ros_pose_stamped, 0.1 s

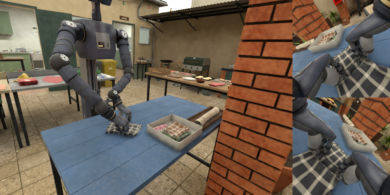R 501 -175 18, -8 14 -99, 64 76 5, 1, tips 15 34 125, 21 49 125, 2 51 125, -13 47 122, -28 49 109. L 447 -100 18, 11 -14 -98, -94 -34 -5, 0, tips 16 -36 125, 22 -50 126, 8 -51 126, -13 -47 121, -27 -49 109. Base. Camera 1106 -750 529, -56 76 -32, 79 61 4
right_pose: {position: {x: 0.5013, y: -0.1752, z: 0.0178}, orientation: {x: -0.340, y: -0.937, z: -0.051, w: 0.064}}
right_gripper: {position: 0.0008}
right_thumb: {thumb_x: 0.0148, thumb_y: 0.0343, thumb_z: 0.1245}
right_index: {index_x: 0.0211, index_y: 0.0492, index_z: 0.1253}
right_middle: {middle_x: 0.0019, middle_y: 0.0509, middle_z: 0.1247}
right_ring: {ring_x: -0.0131, ring_y: 0.0471, ring_z: 0.1218}
right_little: {little_x: -0.0276, little_y: 0.0489, little_z: 0.1088}
left_pose: {position: {x: 0.4467, y: -0.1004, z: 0.0180}, orientation: {x: 0.813, y: -0.575, z: 0.084, w: 0.026}}
left_gripper: {position: 0.0000}
left_thumb: {thumb_x: 0.0164, thumb_y: -0.0362, thumb_z: 0.1250}
left_index: {index_x: 0.0215, index_y: -0.0501, index_z: 0.1256}
left_middle: {middle_x: 0.0084, middle_y: -0.0510, middle_z: 0.1264}
left_ring: {ring_x: -0.0128, ring_y: -0.0465, ring_z: 0.1212}
left_little: {little_x: -0.0273, little_y: -0.0492, little_z: 0.1093}
base: {forward: 0.0000, left: 0.0000, turn_left: 0.000}

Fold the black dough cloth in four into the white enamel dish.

right_pose: {position: {x: 0.5021, y: -0.1778, z: 0.0136}, orientation: {x: -0.341, y: -0.937, z: -0.050, w: 0.065}}
right_gripper: {position: 0.0000}
right_thumb: {thumb_x: 0.0208, thumb_y: 0.0760, thumb_z: 0.1025}
right_index: {index_x: 0.0182, index_y: 0.0254, index_z: 0.1130}
right_middle: {middle_x: 0.0047, middle_y: 0.0400, middle_z: 0.1190}
right_ring: {ring_x: -0.0127, ring_y: 0.0472, ring_z: 0.1215}
right_little: {little_x: -0.0275, little_y: 0.0488, little_z: 0.1087}
left_pose: {position: {x: 0.4466, y: -0.1004, z: 0.0140}, orientation: {x: 0.813, y: -0.576, z: 0.081, w: 0.026}}
left_thumb: {thumb_x: 0.0207, thumb_y: -0.0782, thumb_z: 0.1013}
left_index: {index_x: 0.0182, index_y: -0.0266, index_z: 0.1138}
left_middle: {middle_x: 0.0047, middle_y: -0.0373, middle_z: 0.1190}
left_ring: {ring_x: -0.0127, ring_y: -0.0473, ring_z: 0.1216}
left_little: {little_x: -0.0273, little_y: -0.0494, little_z: 0.1093}
base: {forward: -0.0001, left: 0.0000, turn_left: 0.000}
